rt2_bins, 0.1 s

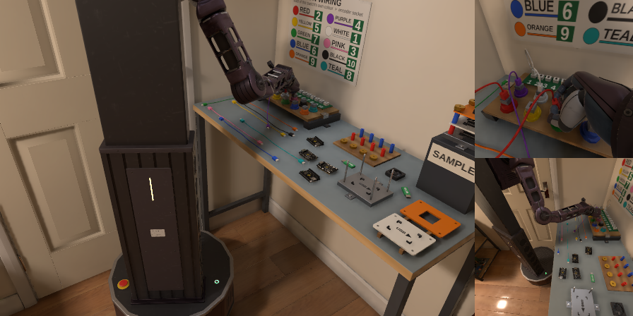R 365 -479 889, 57 24 -79, 46 -88 7, 1, tips 10 29 89, 15 48 92, 6 37 53, -8 36 47, -18 35 43. Base. Camera -1053 -221 1446, 85 -4 -53, -4 -100 1

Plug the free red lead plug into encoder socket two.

0 128 128 128 128 128 128 254 128 128 128 128 128 128 128 128 128 128 128 128 128 128 128 128 128 128
